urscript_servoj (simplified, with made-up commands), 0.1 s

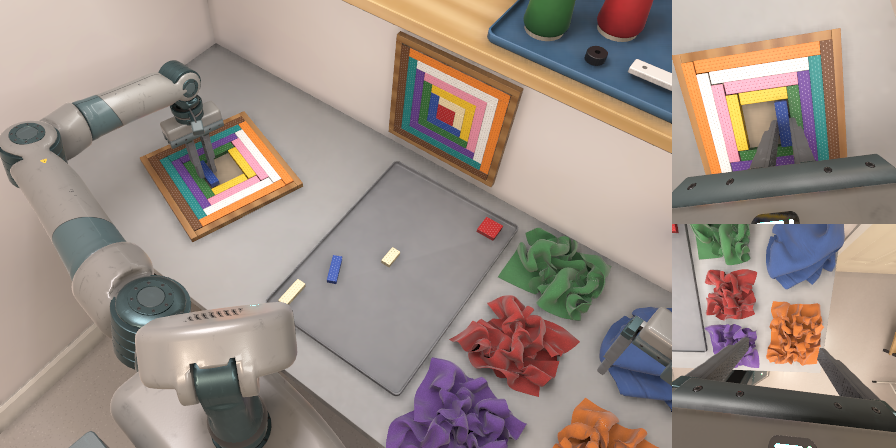R joints 109 58 -86 112 -73 104 -124, 520 -333 282, 0 0 -100, 0 -100 0, 128. L joints 74 87 -84 87 95 -81 -103, 451 678 35, -2 -9 -100, -98 21 0, 21. Torso joints 630. Camera -31 -240 1172, 42 41 -81, 70 -72 -1
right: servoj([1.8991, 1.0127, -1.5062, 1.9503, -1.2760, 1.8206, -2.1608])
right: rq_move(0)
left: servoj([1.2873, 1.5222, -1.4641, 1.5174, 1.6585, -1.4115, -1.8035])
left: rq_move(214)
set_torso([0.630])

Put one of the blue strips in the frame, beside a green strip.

left: servoj([1.2777, 1.5410, -1.4692, 1.6131, 1.5536, -1.3774, -1.7096])
left: rq_move(255)
